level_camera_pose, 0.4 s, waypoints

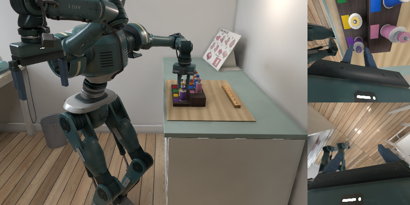R -284 230 621, 0 100 0, -59 0 -81, 110. L 155 463 1264, 0 100 0, 93 0 -37, 32. Base. Camera 568, 0 40 92, 100 0 0
R429557405500600500441500419110 L539616566500600500593500463032 B500500500

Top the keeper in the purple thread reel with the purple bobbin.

L539605567
